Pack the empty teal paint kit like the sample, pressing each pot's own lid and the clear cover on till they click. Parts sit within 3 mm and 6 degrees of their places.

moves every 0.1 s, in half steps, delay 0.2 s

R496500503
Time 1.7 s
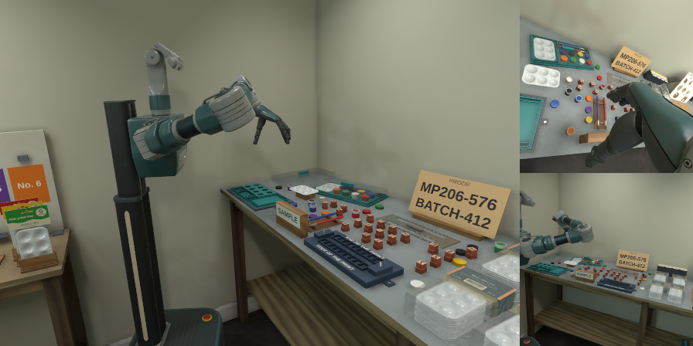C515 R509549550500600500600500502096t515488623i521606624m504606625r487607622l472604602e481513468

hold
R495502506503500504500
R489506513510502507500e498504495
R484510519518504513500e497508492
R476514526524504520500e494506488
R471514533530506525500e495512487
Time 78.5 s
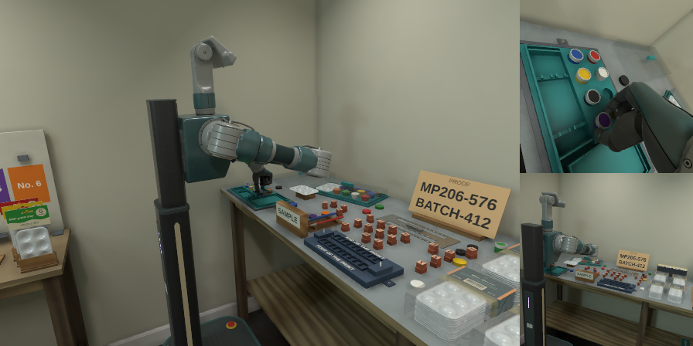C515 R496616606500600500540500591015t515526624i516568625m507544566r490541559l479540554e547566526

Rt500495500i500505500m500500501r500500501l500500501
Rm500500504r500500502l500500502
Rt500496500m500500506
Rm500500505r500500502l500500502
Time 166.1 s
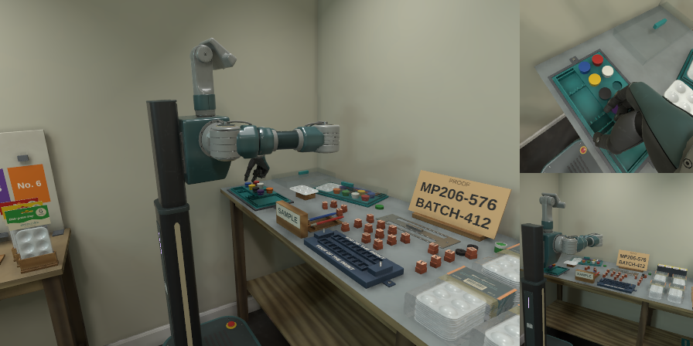C515 R483598598443582496553541574024t515520625i515574625m507544574r490540566l479539559e554543519

R469454501476554577500e512494457
R479440508474560583500e510488456
R492434516472564586500e507490457
R509426527468568589500e506496454
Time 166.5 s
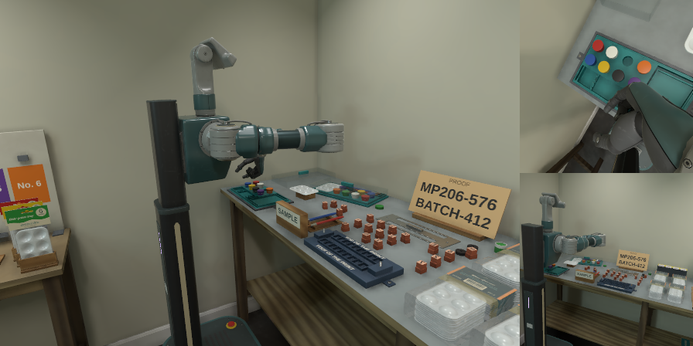C515 R475588598410542513544577546024t515520625i515574625m507544574r490540566l479539559e556541512

R527422535467572593500e506496454
R549424541465576596500e505498452
R571428541463578600500e504498449
R594434540464578603500
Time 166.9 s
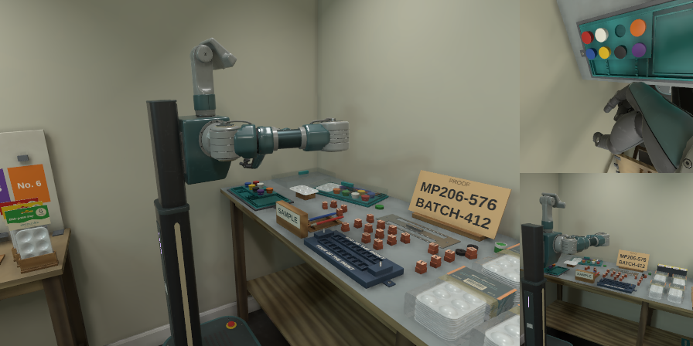C515 R478571605417493555500599512024t515520625i515574625m507544574r490540566l479539559e557539503

R613446537465580605500
R629462526466580608500
R640476514469580607500
R647492499471580608500
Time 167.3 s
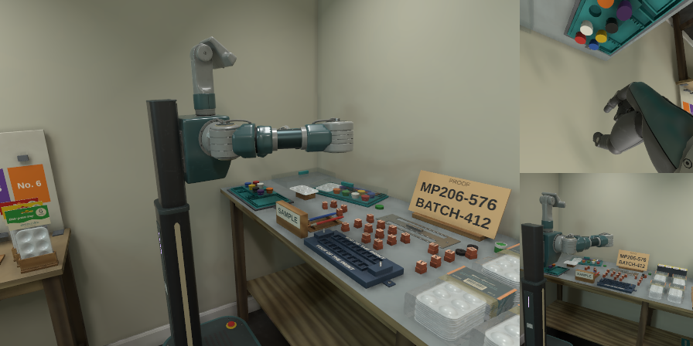C515 R501558615476473593436576506024t515520625i515574625m507544574r490540566l479539559e557538492

R648508487473580607500
R645524470479580605500e492498452
R635536454482580602500e491510449
R622546439484578599500
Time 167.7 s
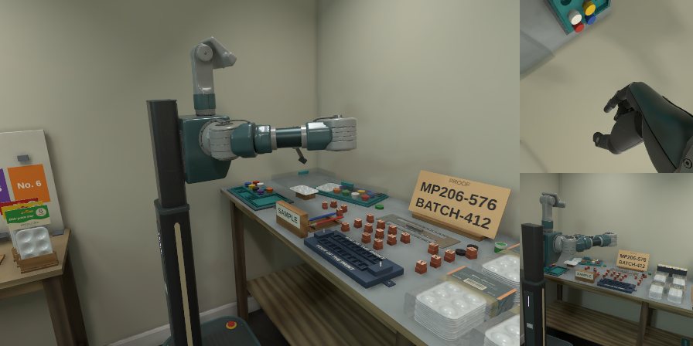C515 R535558615542502591411519541024t515520625i515574625m507544574r490540566l479539559e556535483

R607552429486576593500
R590558423489574588500
R575560418491574584500e489496464
R558558417492570578500e488492465
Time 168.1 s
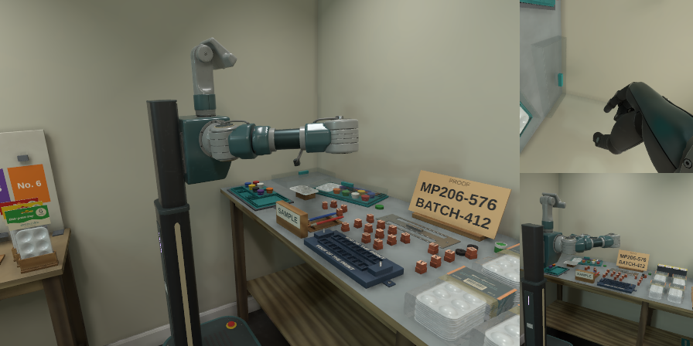C515 R561570601565552556449475583024t515520625i515574625m507544574r490540566l479539559e554536473

R540554417493566570500e488494465
R525550419492562563500e489498472
R517544424493558556500e489494472
R507540430493554552500
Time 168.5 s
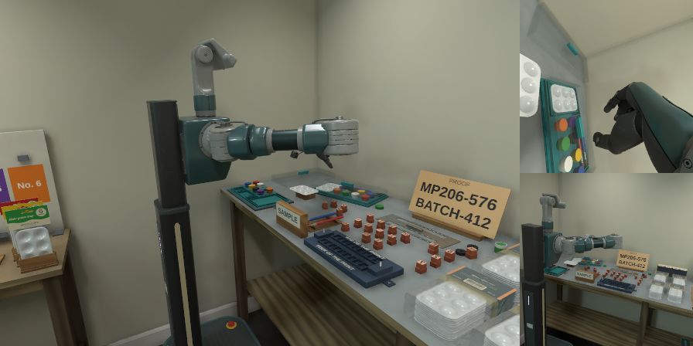C515 R572583583546586523510469595024t515520625i515574625m507544574r490540566l479539559e552535466

R501534438494548546500
R495528446493542537500
R492522456494534531500
R490516464495528524500
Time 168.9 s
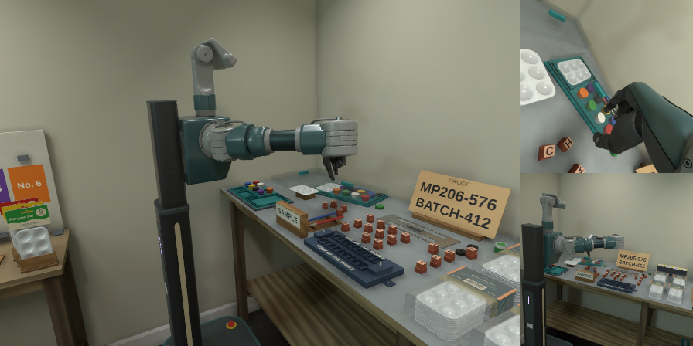C515 R573592568518598506552485584024t515520625i515574625m507544574r490540566l479539559e550535462

R491512472495522520500e495492491
R493508481496514513500
R495504491498508508500
hold
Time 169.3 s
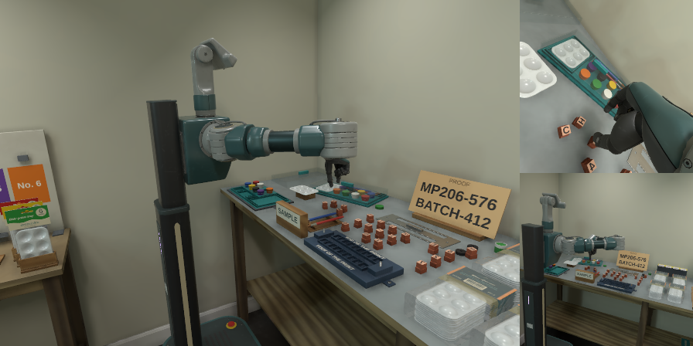C515 R571595560502600501568499573024t515520625i515574625m507544574r490540566l479539559e549534460

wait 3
R497498501
R497496501
hold
hold
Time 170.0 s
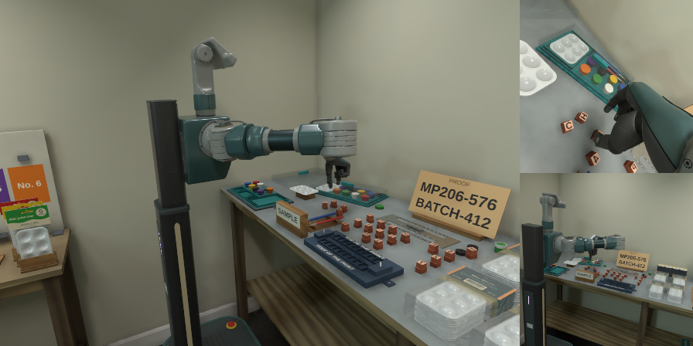C515 R571596559499600500570500571024t515520625i515574625m507544574r490540566l479539559e549534459

hold
hold
B500495500
B500486500
B500476500
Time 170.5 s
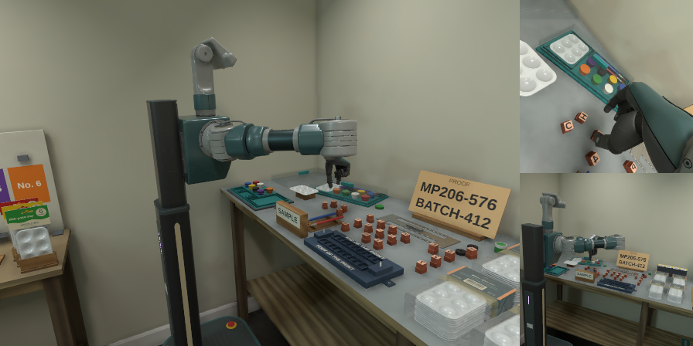C515 R571595559499600500570500571024t515520625i515574625m507544574r490540566l479539559e549534459

B500467500
B500460500
B500454500
B500451500
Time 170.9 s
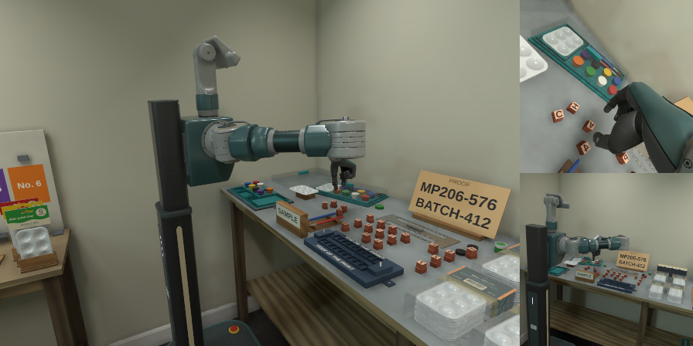C515 R576595548499600500570500571024t515520625i515574625m507544574r490540566l479539559e554534448

B500448500
B500448500
B500449500
B500452500
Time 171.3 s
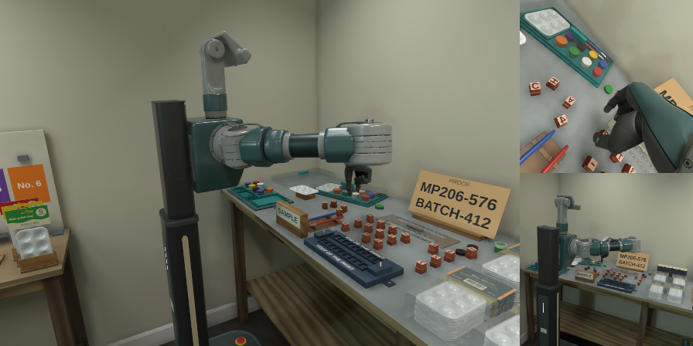C515 R585595529499600500570500572024t515520625i515574625m507544574r490540566l479539559e563534429

B500456500
B499462500
B499470500
B500479500
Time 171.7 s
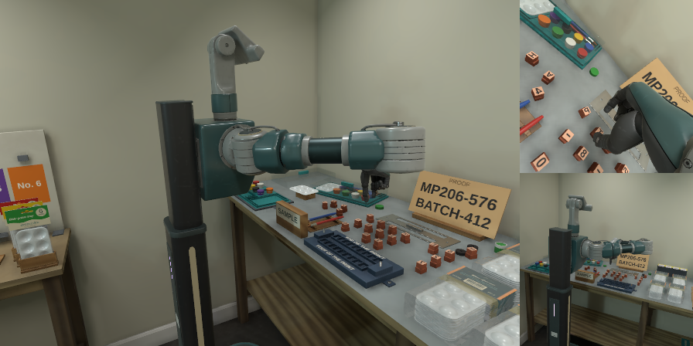C515 R593595513499600500570500571024t515520625i515574625m507544574r490540566l479539559e571534413

B500489500
hold
hold
hold
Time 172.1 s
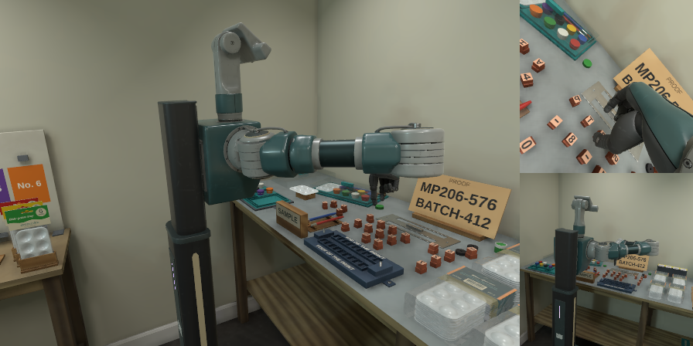C515 R596595507499600500570500571024t515520625i515574625m507544574r490540566l479539559e574534408

hold
hold
hold
hold
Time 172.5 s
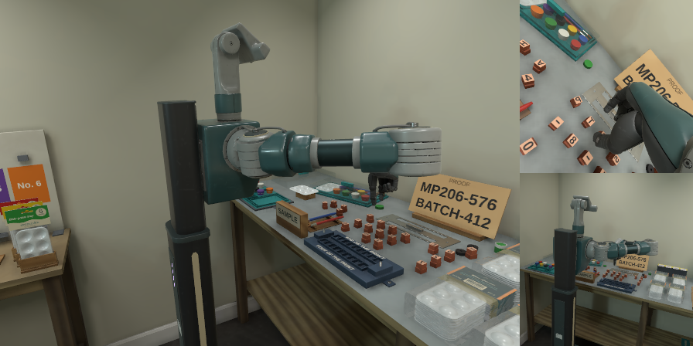C515 R596595508499600500570500572024t515520625i515574625m507544574r490540566l479539559e574534408

hold
R517502488
R542506472
R569510453
R587512444
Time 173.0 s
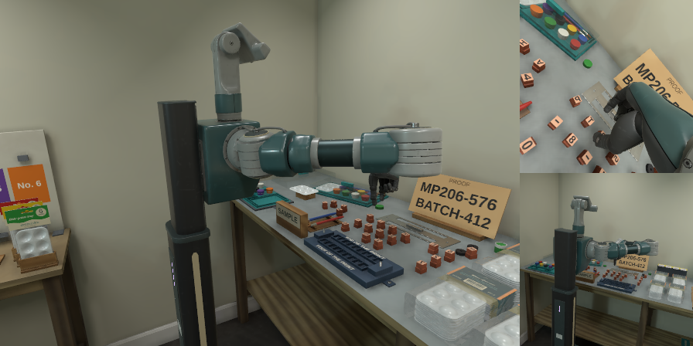C515 R598596506499600500570500571024t515520625i515574625m507544574r490540566l479539559e573534405

R599514437
R603514434e489506481
R602514431500498500500e494502490
R603514432
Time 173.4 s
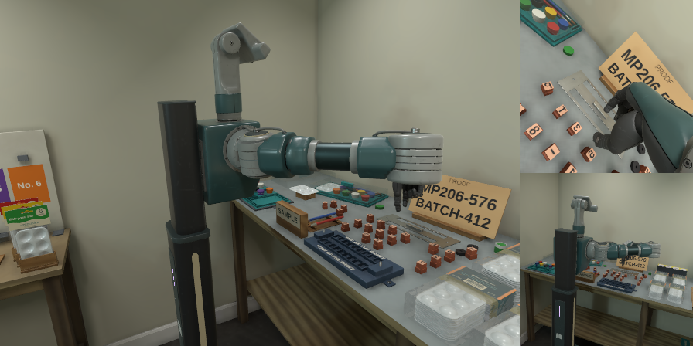C515 R617599494499600500570501571024t515520625i515574625m507544574r490540566l479539559e570536400

R603514432
R603514432
R603514432
R603514434
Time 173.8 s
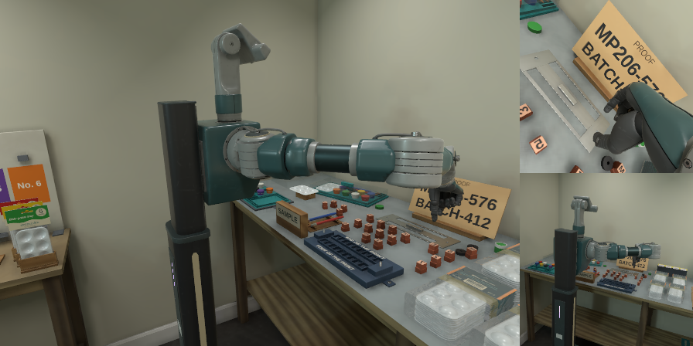C515 R639602480499600500570501572024t515520625i515574625m507544574r490540566l479539559e571539401

R596514438501498498500
R588516442e525528559
R566514454e523522558
R546512469
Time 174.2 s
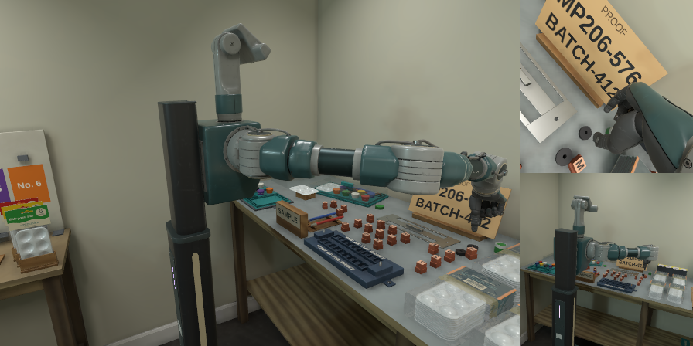C515 R660606467499600501569500572024t515520625i515574625m507544574r490540566l479539559e575544411

R520506485
hold
hold
hold
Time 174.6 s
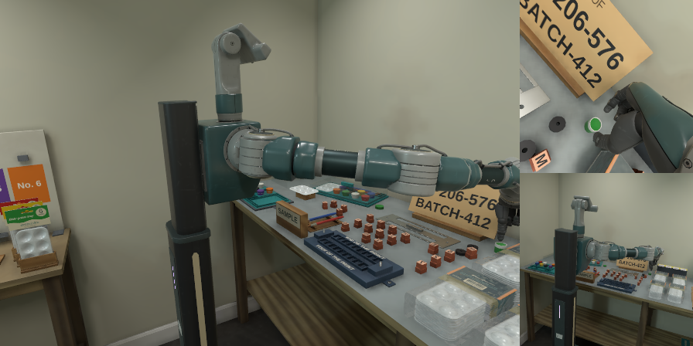C515 R669608462499600501569500572024t515520625i515574625m507544574r490540566l479539559e578546417

hold
R497498501
R497510501
R499532502499502497500
R499544502
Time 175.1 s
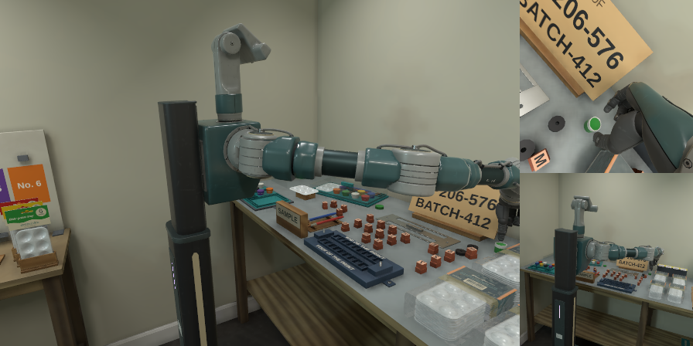C515 R669608462499600500569500572024t515520625i515574625m507544574r490540566l479539559e578547417

R499542502
R497526501
R496512500
hold
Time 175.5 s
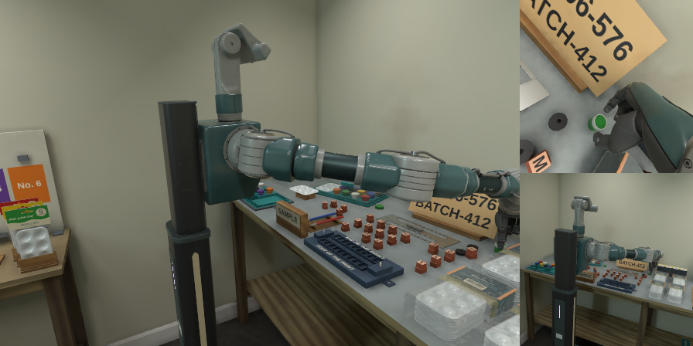C515 R670617462500600500570500572024t515520625i515574625m507544574r490540566l479539559e578551419

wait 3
R495498502
hold
R493496501
hold
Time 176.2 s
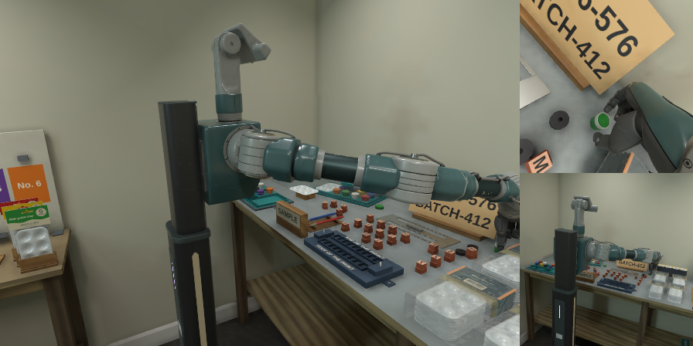C515 R670618462500600500570500572024t515520625i515574625m507544574r490540566l479539559e578551419

hold
hold
Rt500503500i500497500
Rt500509500i500492500
Rt500502500i500496500
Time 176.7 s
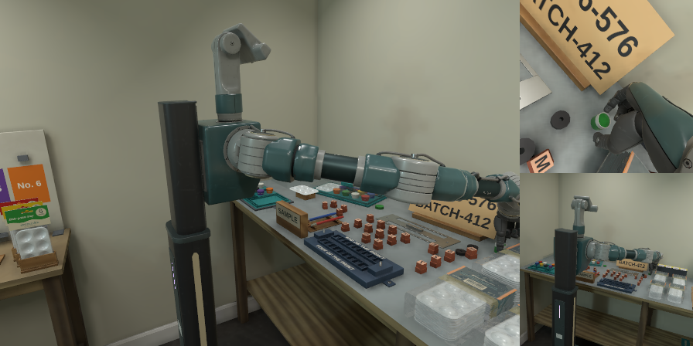C515 R670617462500600500570500572024t515520625i515574625m507544574r490540566l479539559e578551418

Rt500506499i500495499m500500499r500500498l500500499
Rt500502500i500498500m500500501r499500500l500499500
Rt500504500i500496500r500500501
Rt500501500i500499500r500500501
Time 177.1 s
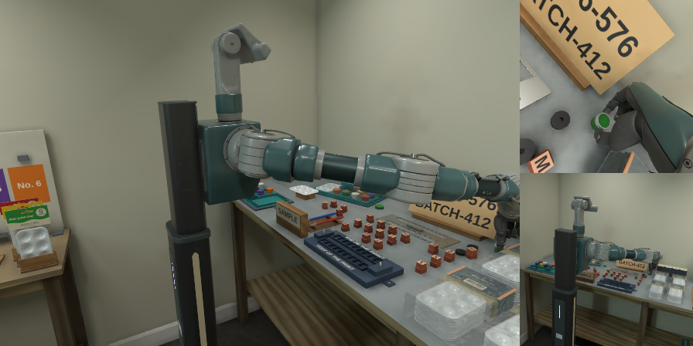C515 R670617462500600500570500572014t515526624i515568625m507544573r490540565l479539559e578551418

Rt500504499i500496499m500500497r500500498l500501498
R497494501r500500497l501500497
R495472502t500506499i500494499m500500497r500500497l501500497
R490442506i501494499m500500497r500500497l501500498
R473416518500498500500m500500497r500500497l500501498e494452471
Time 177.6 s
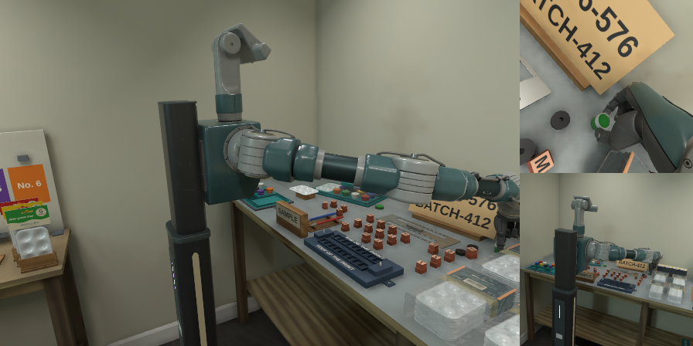C515 R670617462500600500570500572013t515527624i515567625m507544572r490540564l479539557e578550418

R453406537500496500500m500500497
R428424558498492499500m500500497r500501498l500501498
R406452575498490499500
R395480585499490502500
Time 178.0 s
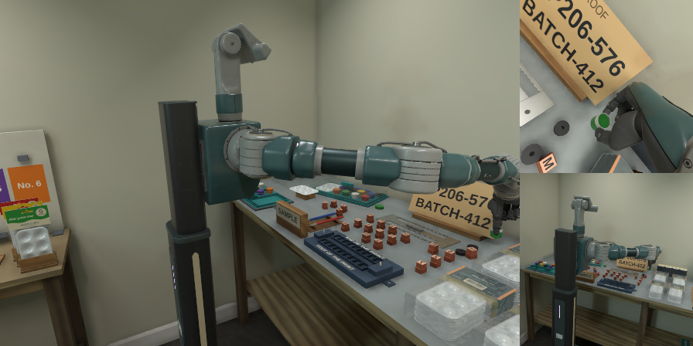C515 R664601467501600500568499573013t515528624i515566625m507544568r490540561l479540555e575540409

R395492589502492501500e491484482
R395500589500492500500e494484490
R394500587500490500500e501486503
R393500589499490502500e506490512
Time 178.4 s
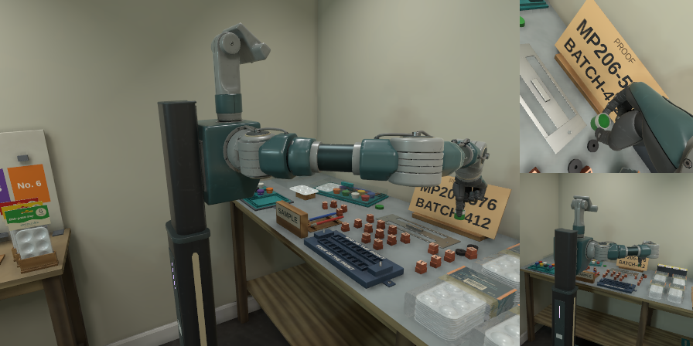C515 R643597484501600500563500577013t515528624i515566625m507544566r490541560l479540554e572536404

R393500589499490502500e509494518
R393498589502492501500e511492523
R394500587502492501500e515490534
R396500588500492500500
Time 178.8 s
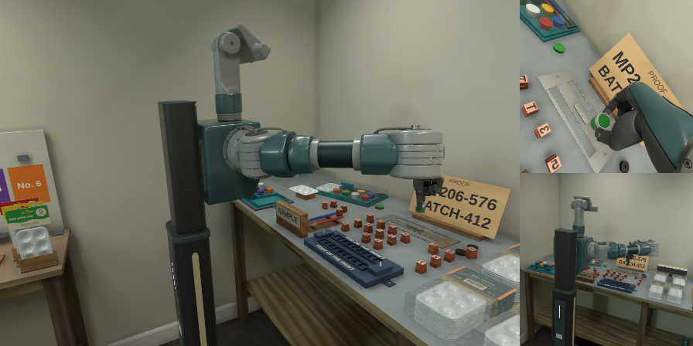C515 R621597501501600499558500582013t515528624i515566625m507544566r490541560l479540554e574534408

R395498589500490500500
R393500589499490502500
R394500587500490500500
R394500587500490500500e521498581
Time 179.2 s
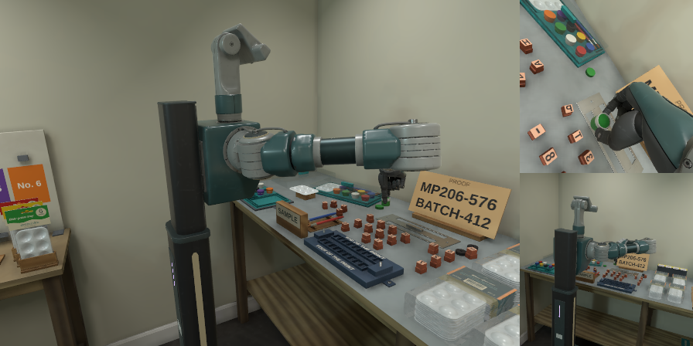C515 R600597519501600500552500585013t515528624i515566625m507544566r490541560l479540554e578533418

R394500587500490500500e518494586
R395500589500492500500e515498598
R396502588500492500500e510504600
R399502585502490501500e503506601
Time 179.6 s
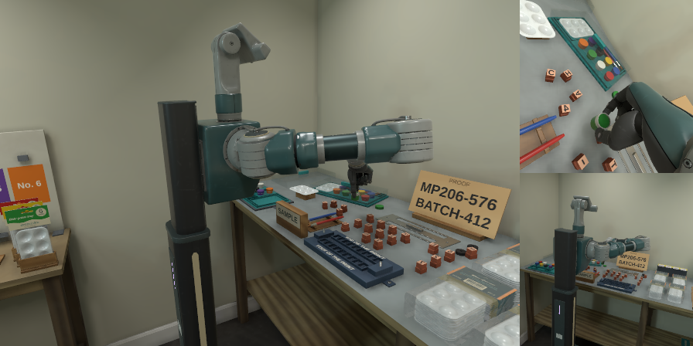C515 R578597536501600499546500589013t515528624i515566625m507544566r490541560l479540554e582532437

R406504575500492500500
R427506560500496500500
R447508541500498500500
R474504521t501506499r500501499
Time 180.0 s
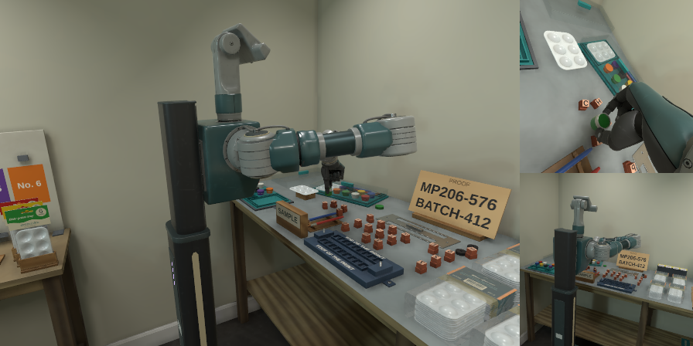C515 R558598552500600499542500591013t515528624i515566625m507544566r490541560l479540554e581533457

R490500506
hold
hold
hold
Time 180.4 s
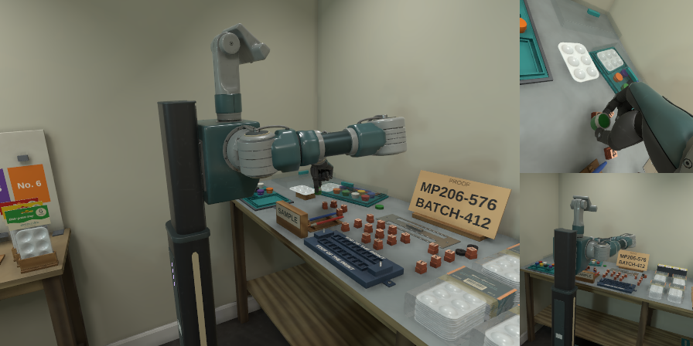C515 R554598556500600500541500591012t515528625i515566625m507544566r490541559l479540553e581534460

hold
R500502500
hold
hold
hold
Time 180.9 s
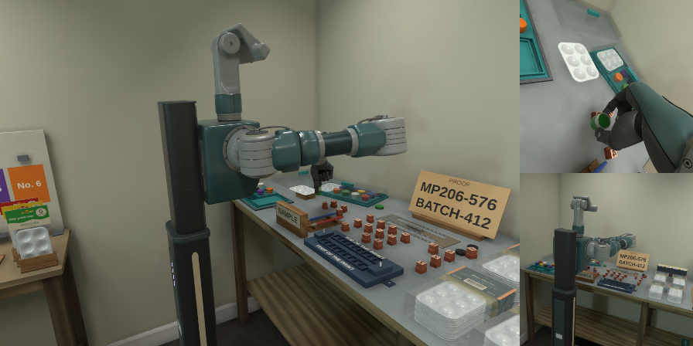C515 R554599556500600500541500591012t515528625i515566625m507544566r490542559l479540553e581535460

R497500501 B499503500
B498510500
B496521500
B493533500
B491544500
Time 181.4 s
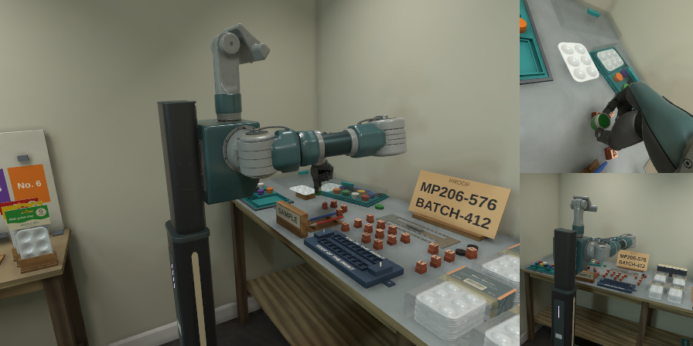C515 R553599557500600500541500591012t515528625i515566625m507544566r490542559l479540553e578535463

B489553500
B488560500
B486564500
B486567500
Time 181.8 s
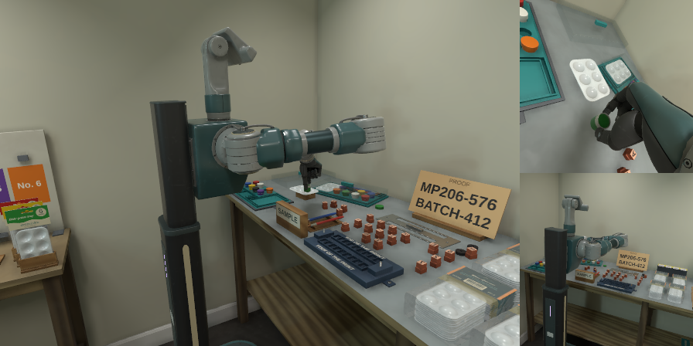C515 R541599573500600500541500591012t515528625i515566625m507544566r490542559l479540553e566535480

B486568500
B486568500
B486565499
B487560499
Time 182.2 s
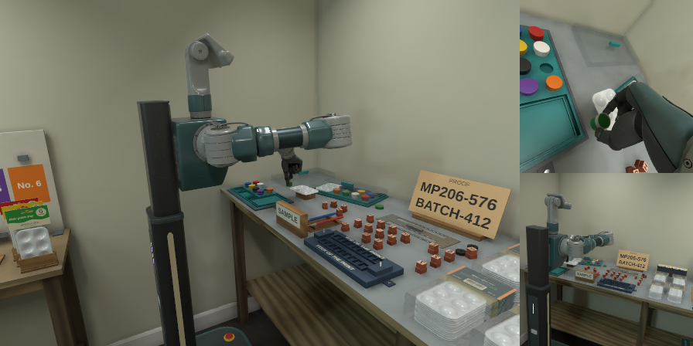C515 R524599595500600500541500591012t515528625i515566625m507544566r490542559l479540553e548535502

B489553500
B491545500
B493536500
B495525500
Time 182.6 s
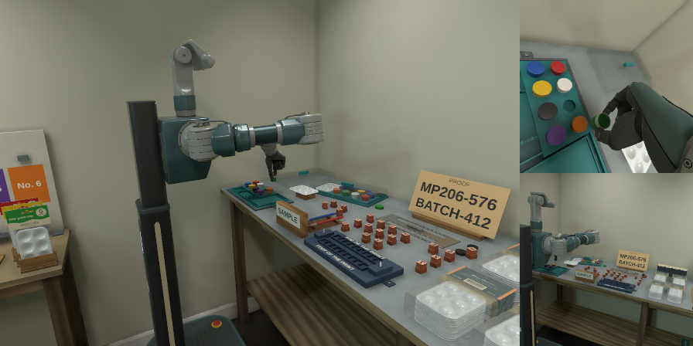C515 R509599615500600499541500591012t515528625i515566625m507544566r490542559l479540553e534535520

B497513500
hold
hold
hold
